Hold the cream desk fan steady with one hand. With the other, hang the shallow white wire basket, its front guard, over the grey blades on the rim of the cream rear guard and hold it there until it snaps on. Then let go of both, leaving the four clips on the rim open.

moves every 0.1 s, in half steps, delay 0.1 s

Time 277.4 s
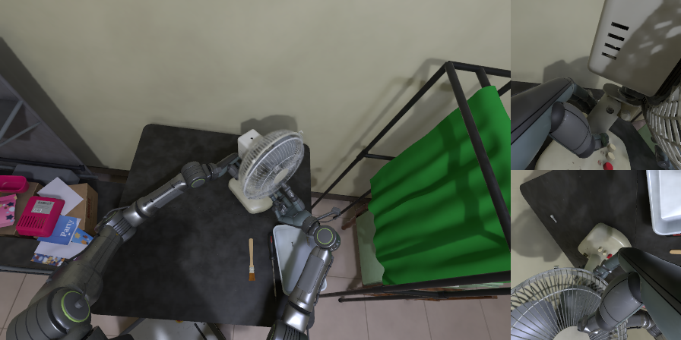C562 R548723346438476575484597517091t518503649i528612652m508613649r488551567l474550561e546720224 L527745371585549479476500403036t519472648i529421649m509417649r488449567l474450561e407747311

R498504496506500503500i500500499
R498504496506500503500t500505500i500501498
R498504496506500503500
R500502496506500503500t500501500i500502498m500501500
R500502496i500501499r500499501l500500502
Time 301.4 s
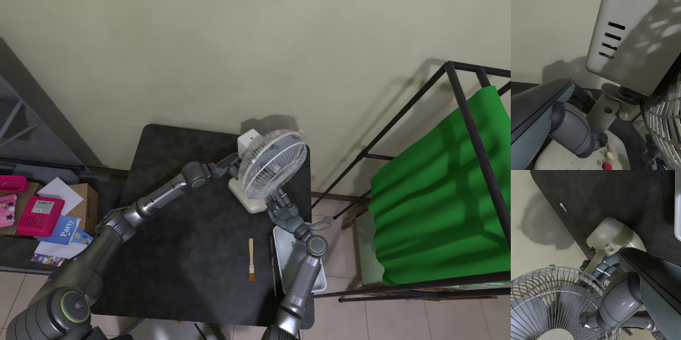C562 R545728346442454567477588541074t519511649i528603649m508602649r489548578l475547571e543727221 L527745371585549479476501403035t518471647i527421649m507417649r488449567l474450561e407747311

R502486496490500499500t499492499i500505500m500505500
R502488496492500499500t499497499i500502500m500502500
R502488496492500499500t499495500i500505500m500505500
R503490496492500497500t499499500i500501500m500502500
R502488496492500497500t500496500i500504500m500505500
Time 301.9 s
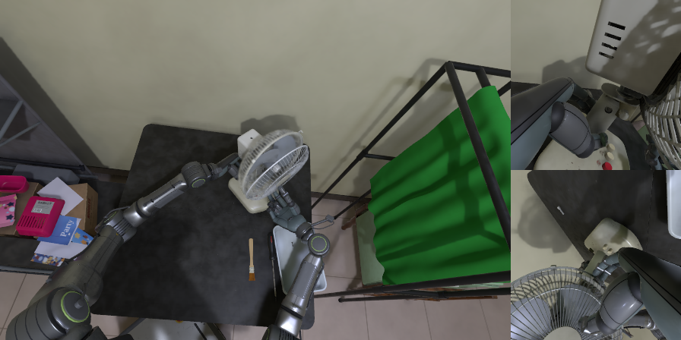C562 R546726346442459570478591535085t518504648i528607649m508607649r489548578l475547571e543726221 L527745371585549479476501403035t518471647i527421649m507417649r488449567l474450561e407747311

R502488496494500497500t500498500i500501500m500502500
R502488496494500499500t500494500i500505500m500505500
R502490496494500499500t500497500i500501500m500501500
R502488496494500499500t500495500i500504500m500504500
R502488496494500499500
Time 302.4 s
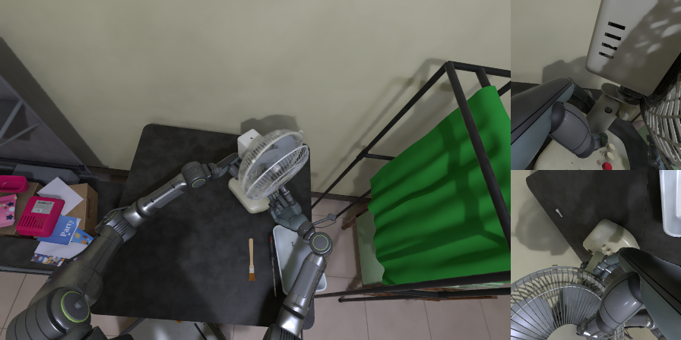C562 R547725346441464572480593530097t518497648i529612649m508612649r489548578l475547571e544725221 L527745371585549479476501403035t518471647i527421649m507417649r488449567l474450561e407747311

R502488498494500499500t500495500i500506500m500506500
R504490498494500499500t500499500i500502500m500502500
R502488498494500499500t500497500i500504500m500505500
R502488496t501498500m500503500
R502488496496498498500t501494499i499503500m500506500
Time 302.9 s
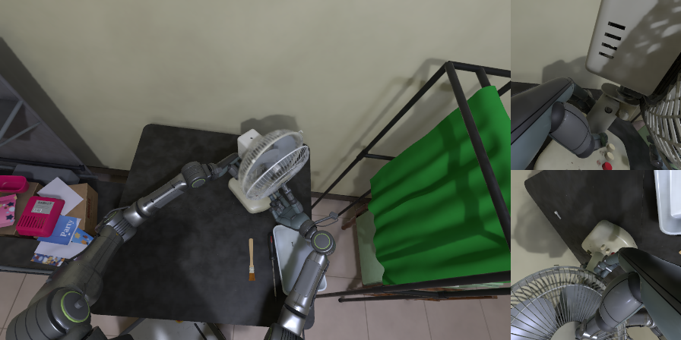C562 R547723346441468574481595526106t517493648i529617649m508617649r489548578l475547571e545724222 L527745371585549479476501403035t518471647i527421649m507417649r488449567l474450561e407747311

R502490496496498498500i500503500
Rt500498500i500503500
hold
R500496496t500502501
hold
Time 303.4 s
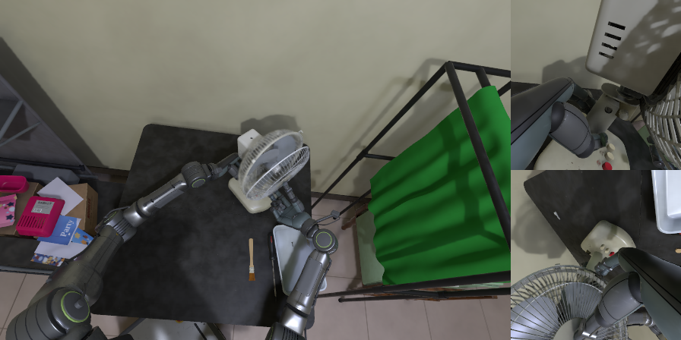C562 R548722346440470574481595523114t518487647i528622649m508623649r489548578l475547571e545723223 L527745371585549479476501403035t518471647i527421649m507417649r488449567l474450561e407747311

hold
R502500496
R503502494
R505504491
R507504491 Lt506457483i498520494m500522493
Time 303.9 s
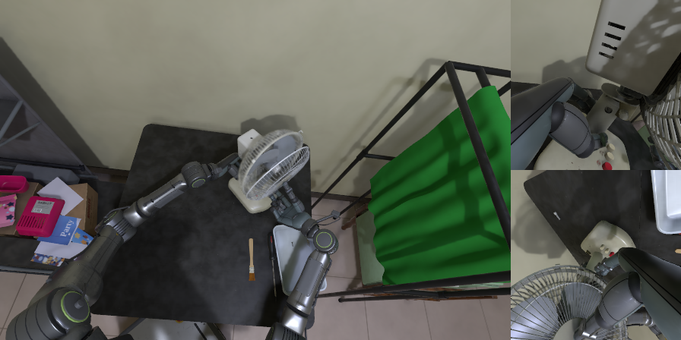C562 R548722346440470574481595523114t518489647i528621650m508623649r489548578l475547571e546723223 L527745371585549479476501403035t518471647i527421649m507417649r488449567l474450561e407747311

R507504489
R507506489
R507506489
R505506489
R505506489
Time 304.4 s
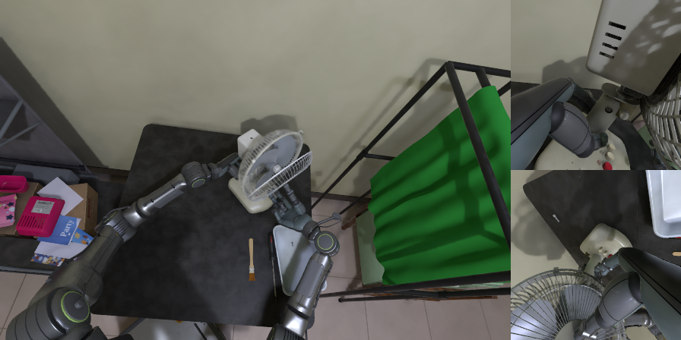C562 R549724344440470574481595523114t518489647i528621650m508623649r489548578l475547571e546724221 L527745371585549479476501403035t518471647i528421649m508416649r488449567l474450561e407747311

R505506489t500501500
R505506489
R503504492
R503504492
hold
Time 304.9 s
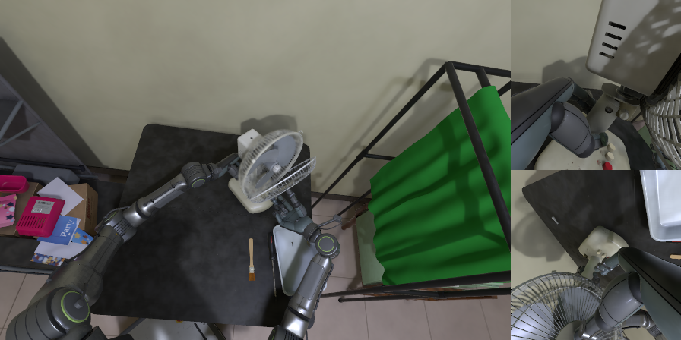C562 R550726343440470574481595523114t518489647i528621650m508623649r489548578l475547571e547725220 L527745371585549479476501403035t518471647i528421649m508416649r488449567l474450561e407747311

R501502494
hold
R500500496
hold
R500498496t500501500
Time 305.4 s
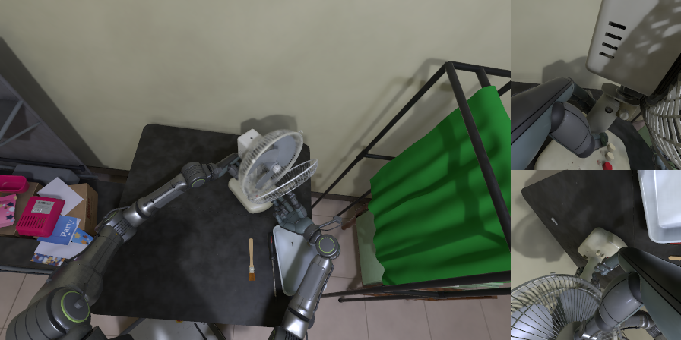C562 R551726343440470574481595523114t518489647i528621650m508623649r489548578l475547571e547725220 L527745371585549479476501403035t518471647i528421649m508416649r488449567l474450561e407747311

hold
Rt500502500
Rt500504501
R500496496498500498500
hold
R498494496496500497500
R496490498
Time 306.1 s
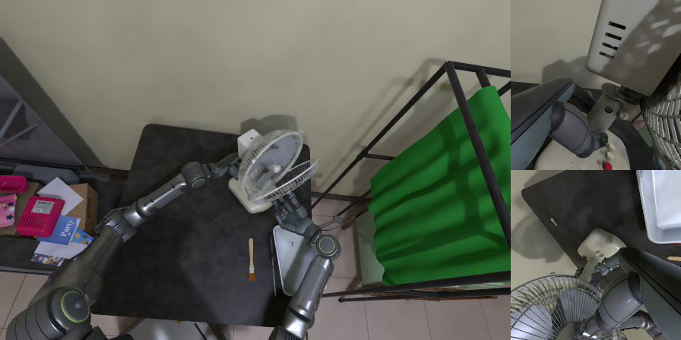C562 R551727342440471574482596523112t518492648i528621650m508623649r489548578l475547571e547725220 L527745371585549479476501403035t518471647i528421649m508416649r488449567l474450561e407747311

R496488500496500497500
R494486501496500497500t501501500
R494486503496500497500
R492484503496500497500
R491484505496500497500
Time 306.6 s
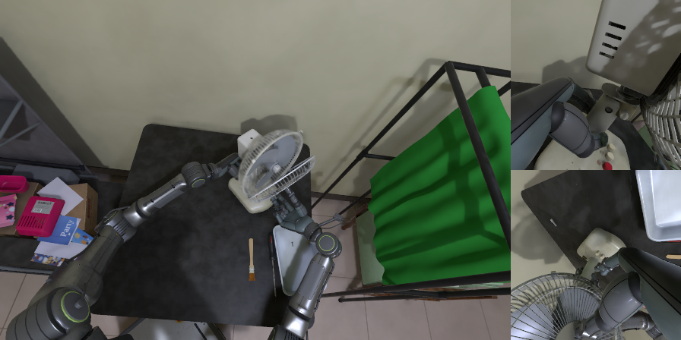C562 R550725343439475575484597520111t519493648i528621650m508623649r489548578l475547571e547724221 L527745371585549479476501403035t518471647i528421649m508416649r488449567l474450561e407747311

R491484505496500497500
R493484505496500497500
R493484505496498497500t499500500
R493486505496498497500
R495488505496500497500
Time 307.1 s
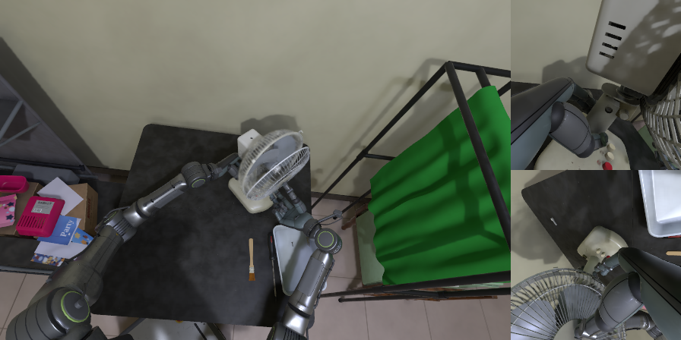C562 R549723345438478576486598517111t519493648i528621650m508623649r489548578l475547571e546722223 L527745371585549479476501403035t518471647i528421649m508416649r488449567l474450561e407747311

R494490503496500497500
R494490503498500496500
R494490501498500496500
R496492500495500495500 Lt507457482
Rt500497500
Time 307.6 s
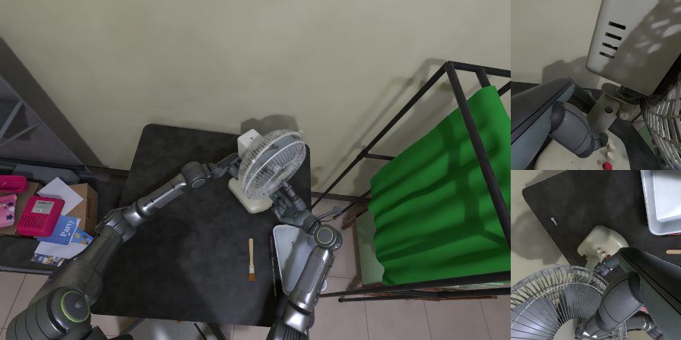C562 R548721346438482576488598514111t518493648i528621650m508623649r489548578l475547571e546720224 L527745371585549479476501403035t518471647i528421649m508417649r488449567l474450561e407747311

R498494498495498495500t500496500
R498494498496498497500
R498494498496498497500
hold
R500496496498500498500
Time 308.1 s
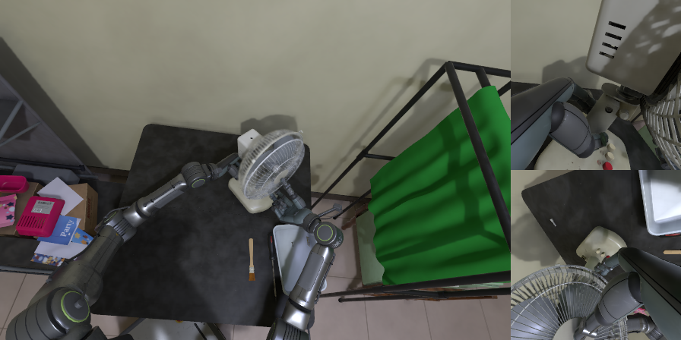C562 R547721346437486576491599511114t518489648i528621650m508623649r489548578l475547571e546718226 L527745371585549479476501403035t519471647i528421649m508416649r488449567l474450561e407747311

hold
hold
hold
R498496498502500502500i500500499
R498494500t500504501m500498500r499500499l500500499
Rr499500497l500500497
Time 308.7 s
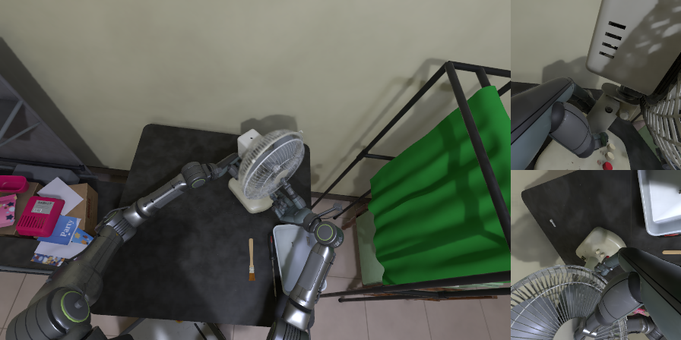C562 R548721346437487576492599510114t518489648i528620650m508623649r489548578l475547571e547718226 L527745371585549479476501403035t519471647i528421649m508416649r488449567l474450561e407747311

R500494498t500504501i500502499r500500496
R500494498498500498500t500504501i500502499m500498500l500500497
R500492498496500497500t500504501i500502499r500501497l500501498
Rl500501498
R500490496496498497500
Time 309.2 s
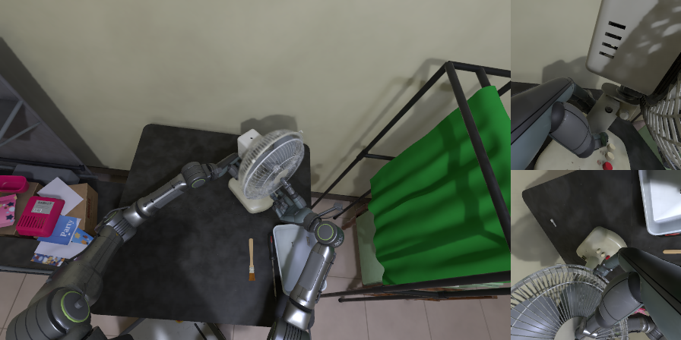C562 R548720347437487576492599510108t518492648i528615651m508620649r488548574l474547567e547717226 L527745371585549479476501403035t519471647i528421649m508416649r488449567l474450561e407747311

R500490496496498497500
R500488496t500502501
R498488496498500496500t500501500r500500501l501500501
R498488496i500504499
R498488498t500501500i500503499
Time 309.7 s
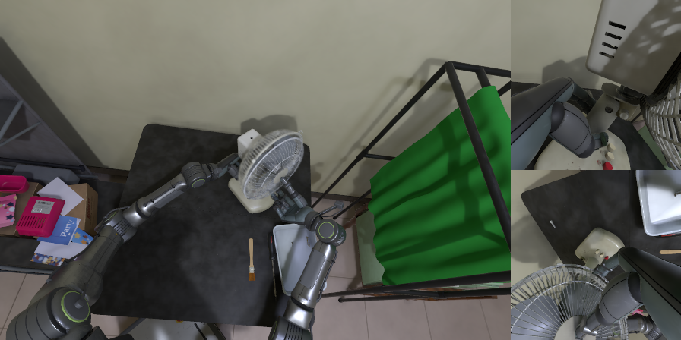C562 R548719346436490576493600507106t517493649i528615651m508620649r488548573l474548566e547715227 L527745371585549479476501403035t519471647i528421649m508416649r488449567l474450561e407747311

R498488498498500498500t500502500
R498488498r500501499l500500499
R496488498t501501500
Rt501500500r500500499
R496492498t501499500i501503499r500500501l500500501
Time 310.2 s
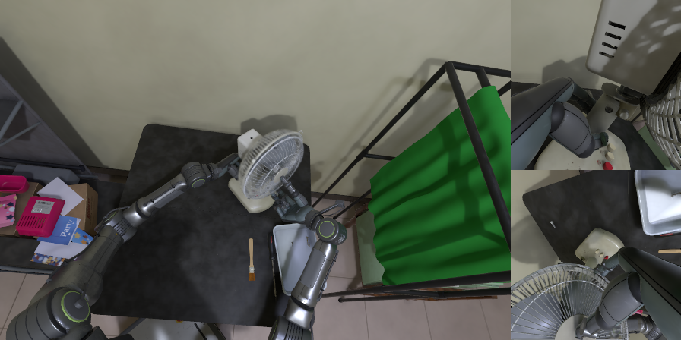C562 R548718346436492576495600506107t517494648i528617651m508620649r488549573l475548566e547715227 L527745371585549479476501403035t519471647i528421649m508416649r488449567l474450561e407747311

hold
R498494498m499500500r500500502l501499502
hold
Rr500499502
Rl500500501
hold
Rt500499500l500500501
R498494498m501500500
R498492498r500500501
Rt501501500
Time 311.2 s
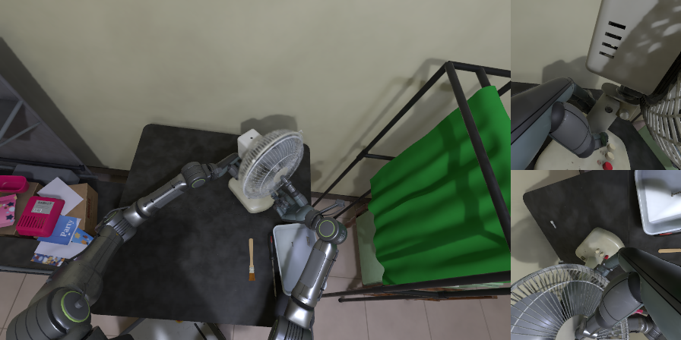C562 R548717346436492576495600506109t517491648i528617651m507621649r488548576l475547569e547714227 L527745371585549479476501403035t519471647i528421649m508416649r488449567l474450561e407747311

R498492498502500500500t501503501i500502499m500499500r500500499l500500499
R498492498t500504501i500501499m500498500r500501497l500501498
Rt500503501
Rr500501498l501501498
Rr500500498
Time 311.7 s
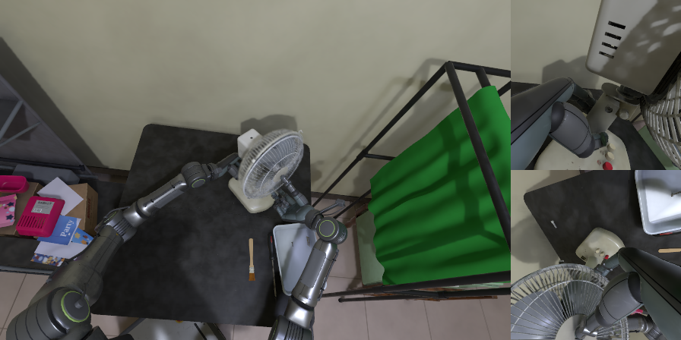C562 R548717346436492576495600506108t518493649i528617651m508621649r489549574l474548567e548714227 L527745371585549479476501403035t519471647i528421649m508416649r488449567l474450561e407747311

hold
Rl500500499
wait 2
R496494498
R496492498
hold
R496490498
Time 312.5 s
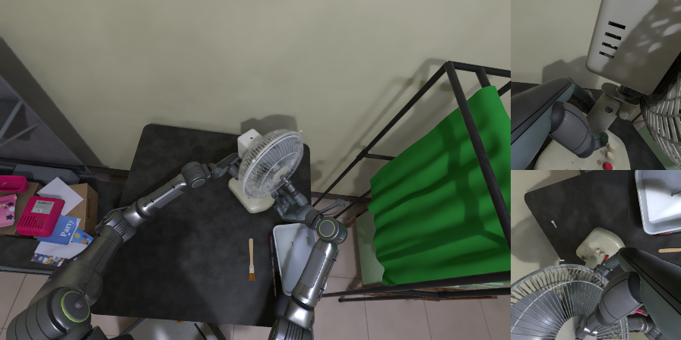C562 R548716346436492576495600506107t517493649i528616651m508620649r489549573l475548566e547714227 L527745371585549479476501403035t519471647i528421649m508416649r488449567l474450561e407747311

hold
hold
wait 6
R498494498
R496492498
R496490500
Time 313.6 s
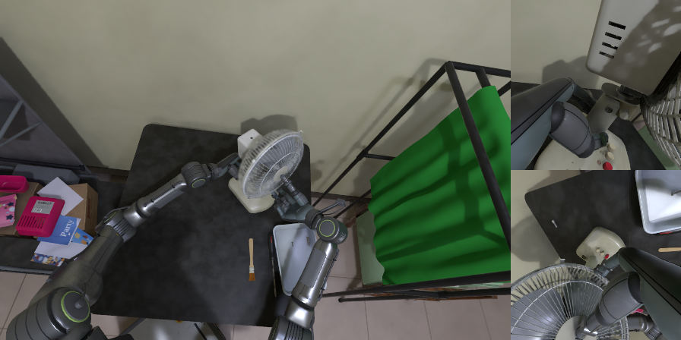C562 R548716347436492576495600506107t517493649i528616651m508620649r489549573l475548566e547714228 L527745371585549479476501403035t519471647i528421649m508416649r488449567l474450561e407747311

hold
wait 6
R498496498
hold
R500496500
hold
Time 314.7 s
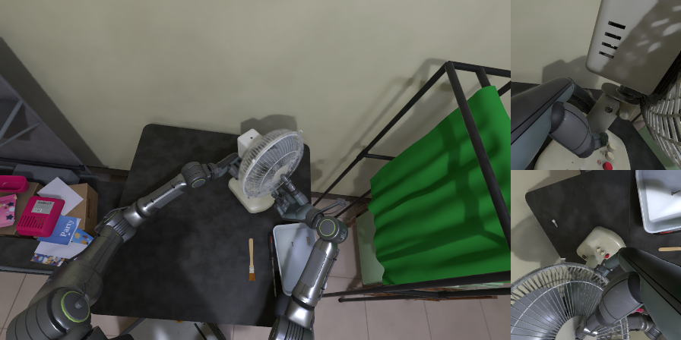C562 R548715347436492576495600506107t517493649i528616651m508620649r489549573l475548566e548713228 L527745371585549479476501403035t519471647i528421650m508416649r488449567l474450561e407747311

hold
hold
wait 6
R500494500
hold
hold
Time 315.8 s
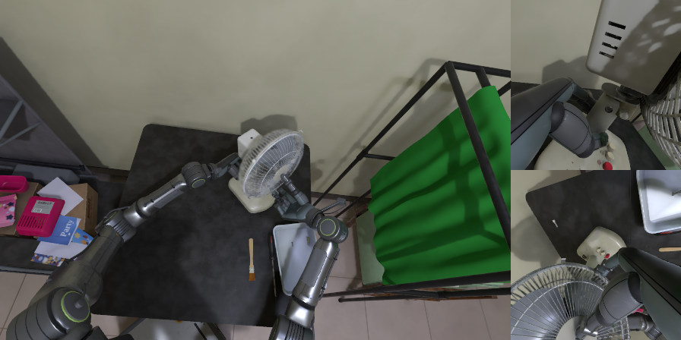C562 R548715347436492576495600506107t517493648i528616651m508620649r489549573l475548566e548713228 L527745371585549480476501403035t519471647i528421650m508416649r488449567l474450561e407747311

R500496500
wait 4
L500496496
hold
hold
hold
R498494498
R498492498
hold
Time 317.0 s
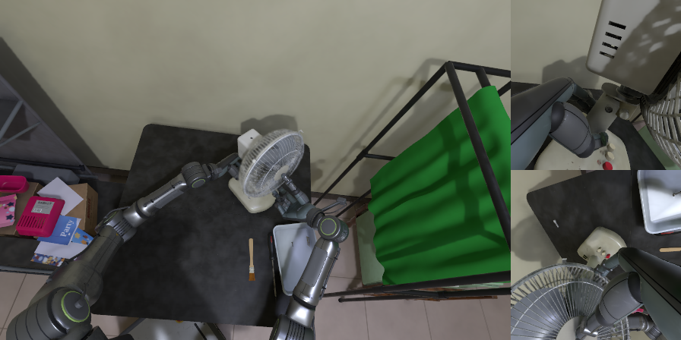C562 R548715347436492576495600506107t517493648i528616651m508620649r489549573l475548566e548712228 L527745371585549480476501403035t519471647i528420650m508416649r488449567l474450561e407748311

R498492498
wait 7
R498494498
R498492498
hold
hold
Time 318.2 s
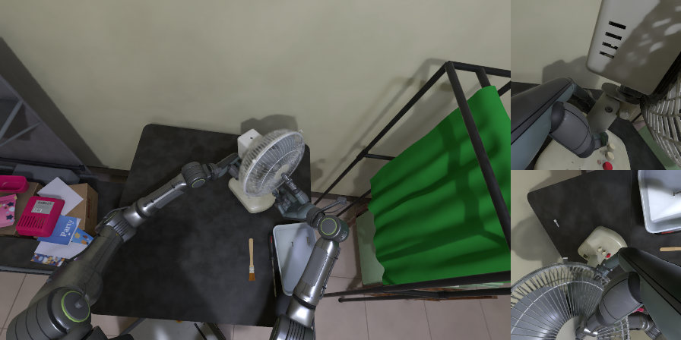C562 R548714348436492576495600506107t517493648i528616651m508620649r489549573l475548566e548712228 L527745371585549480476501403035t519471647i528420650m508416649r488449567l474450561e407748311

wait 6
R500496498
R500496500
R502498500
R502498500
hold
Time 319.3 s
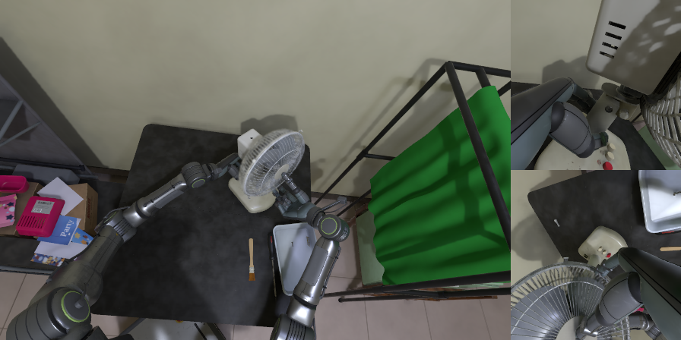C562 R548714348436492576495600506107t517493648i528615651m508619649r489549573l475548566e549711228 L527745371585549480476501403035t519471647i528420650m508416649r488449567l474450561e407748311

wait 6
R500498498
R500500500
R502502500
hold
hold
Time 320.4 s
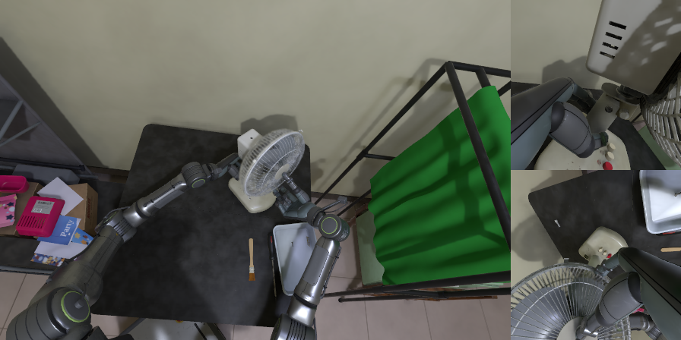C562 R549714348436491576495600507107t516492648i528614651m508619649r489549573l475548566e549711229 L527745371585549480476501403035t519471647i528420650m508416649r488449567l474450561e407748311

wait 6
R500500498
R500502496
hold
R500502496
hold
hold
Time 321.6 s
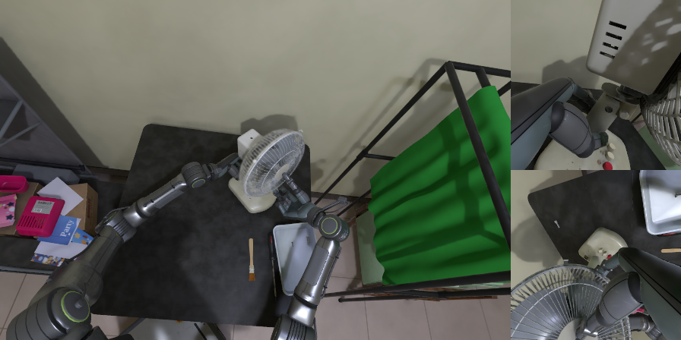C562 R549715348436491576495600507106t517493648i528614651m508619649r489549573l475548566e549711228 L527745371585549480476501403035t519471647i528420650m508416649r488449567l474450561e407748311

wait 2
Rr499500501l500500501
Rt501502500i500505498
Rm500501500
Rt501501500
Rr500500501l501499501
hold
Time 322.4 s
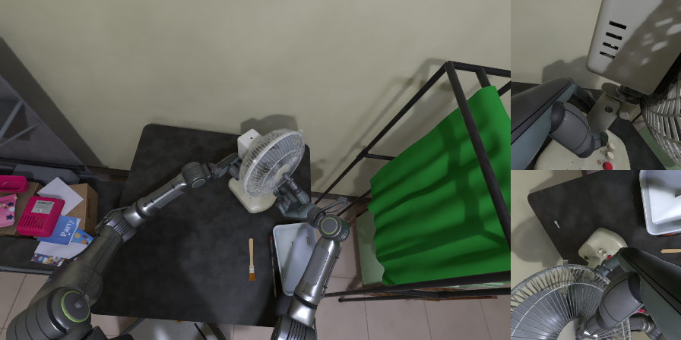C562 R549715348436492576495600506107t517492648i527614651m508620649r488548574l475547567e549711228 L527745371585549480476501403035t519471647i528420650m508416649r488449567l474450561e407748311

Rr500500502l501499501
R498498496l500500501
Rt501500500
R498500496r500500501l500500501
hold
R498502496r500500501l501500501
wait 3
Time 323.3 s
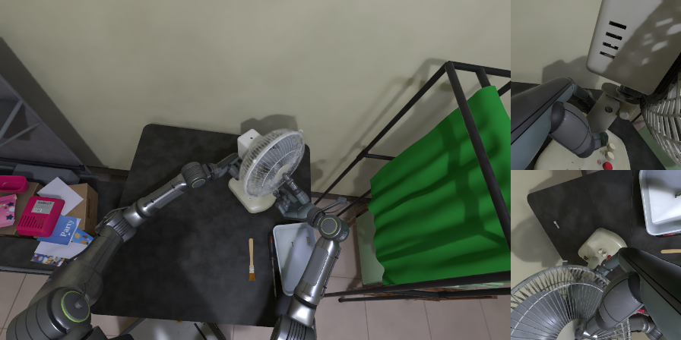C562 R549716348436492576495600506108t518492648i527614651m508620649r488548576l475547569e549711228 L527745371585549480476501403035t519471647i528420650m508416649r488449567l474450561e407748311

Ri501506498
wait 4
R500498498
R500500496
hold
R500500496
hold
hold
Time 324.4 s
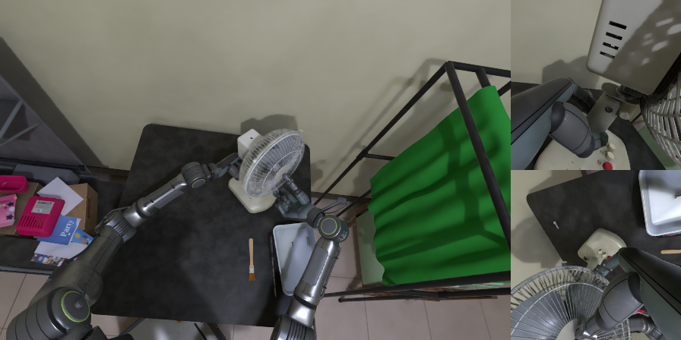C562 R549717348436492576495600506108t518492648i528615651m508620649r488548577l475547569e549712228 L527745371585549480476501403035t519471647i528420650m508416649r488449567l474450561e407748311

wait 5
R498498496
R496496497
hold
R493496495
R493496495i500504498
R493496495
hold
